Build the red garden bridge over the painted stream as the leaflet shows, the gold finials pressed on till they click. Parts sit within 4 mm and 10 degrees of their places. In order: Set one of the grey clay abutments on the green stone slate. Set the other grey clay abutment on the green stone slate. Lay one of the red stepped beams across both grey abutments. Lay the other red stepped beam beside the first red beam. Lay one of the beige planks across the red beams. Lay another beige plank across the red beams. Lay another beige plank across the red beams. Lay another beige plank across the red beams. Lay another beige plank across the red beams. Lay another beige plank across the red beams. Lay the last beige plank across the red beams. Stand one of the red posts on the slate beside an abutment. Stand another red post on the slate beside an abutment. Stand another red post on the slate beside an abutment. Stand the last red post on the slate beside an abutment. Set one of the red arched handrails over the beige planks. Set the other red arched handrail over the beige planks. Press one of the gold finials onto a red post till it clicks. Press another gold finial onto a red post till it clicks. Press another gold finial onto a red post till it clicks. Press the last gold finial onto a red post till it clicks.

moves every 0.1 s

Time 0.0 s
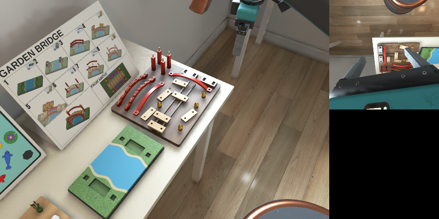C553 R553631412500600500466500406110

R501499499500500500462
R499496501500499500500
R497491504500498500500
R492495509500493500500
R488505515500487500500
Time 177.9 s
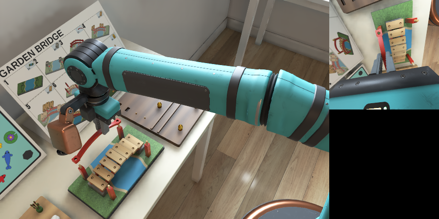C553 R456663356495600494583501444011

R501503500503500497500
R501506500505500496500
R501507500506499495500
R501508499
R501508499
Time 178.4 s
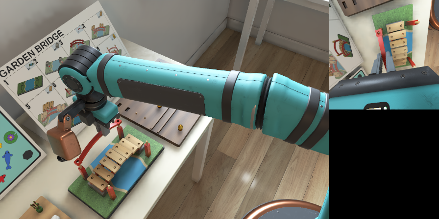C553 R456666356500600500583500445011

R501509499501500500500
R501509500
R501509500
R501509500
R501508500
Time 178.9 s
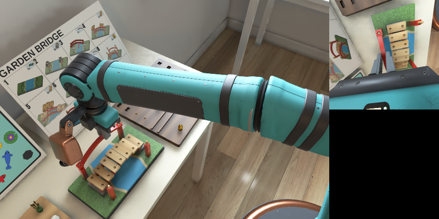C553 R456670356501600501583500445011

R501506500
R501503499
hold
hold
R501501500500500500510
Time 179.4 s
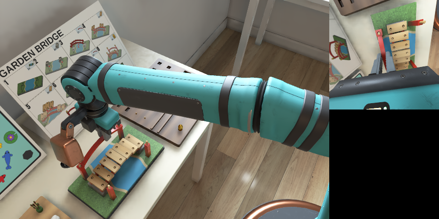C553 R456671356500600501583500445011

R501501500500500500509
hold
hold
R502494500
R503486501
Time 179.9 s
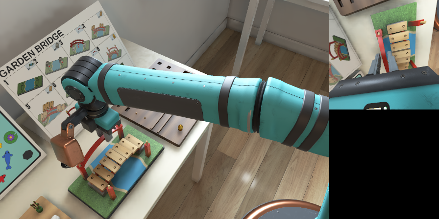C553 R456672357500600501583500445020

R511480509500503500500
R524479522500508500500
R535484534500515500500
R540490540500520500500
R540495540500524500500
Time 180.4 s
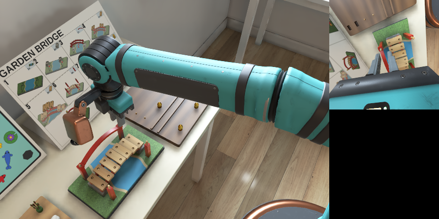C553 R466665367500600501573500432020

R540498539500525500500
R540500538500525500505
R539501538500525500500
R539501538500526500500
R539501538500526500500
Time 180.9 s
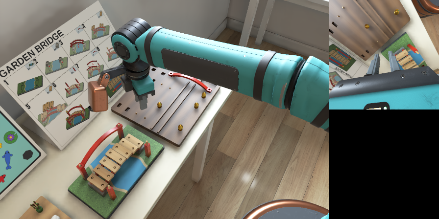C553 R482666384500600500544500410025

R539502538500526500500
R539502538500525500500
R539502538500525500500
R539502538500525500500
R539503538501525500500
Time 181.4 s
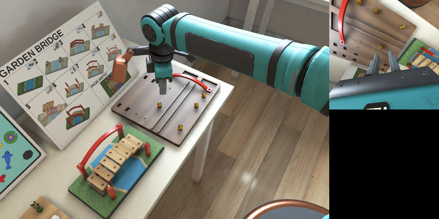C553 R498667400500600499509499400025

R539505537501526499500
R539506537501526499500
R538507537500526500500
R538509537501525500500
R538511537501525500500
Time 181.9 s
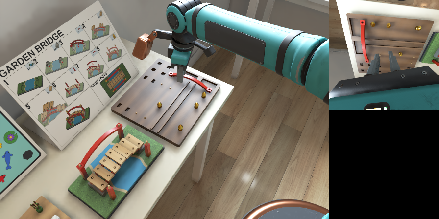C553 R513670416499600499472499404025

R536514535501523500500
R534517532501520500500
R528521527501515500500
R521523519500509500500
R513522512
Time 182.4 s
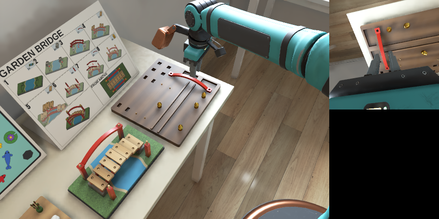C553 R525679428499600499450499413025

R507518505500502500500
R503512501
R501507499
hold
hold
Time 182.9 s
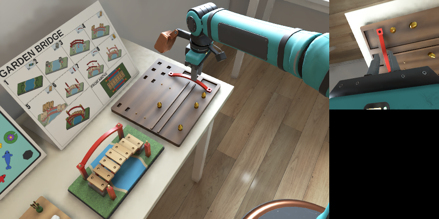C553 R526684429499600499449499414025

R500499499
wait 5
R501498498
hold
hold
R500502498
R500505498
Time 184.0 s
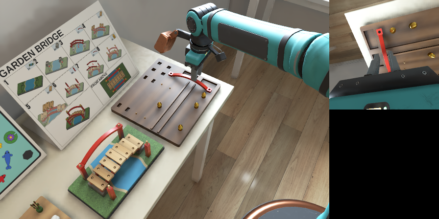C553 R526684429499600499449499414025

R500511498
R501513498
R501513498
R501510499
hold
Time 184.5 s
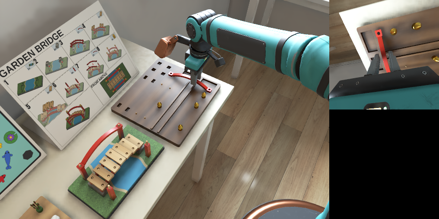C553 R526689428499600499449499414025

R500502499
hold
R500499499501499500475
hold
hold
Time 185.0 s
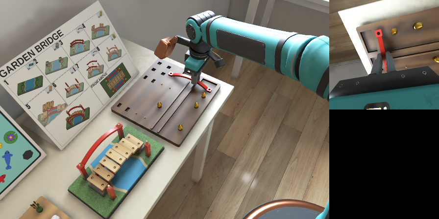C553 R526690428499600500450499414011

R501499499500500500500
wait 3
R500491499
R500482497
R496467491500496500500
R491456482500491500500
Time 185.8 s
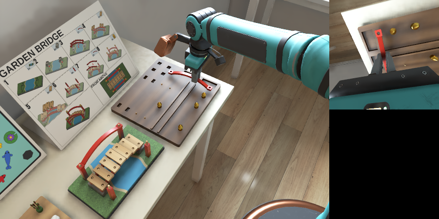C553 R526686428499600500450499413011

R484454471500485500500
R480459463500480500500
R477469457500476500500
R475475454500474500500
R474481452499474500500
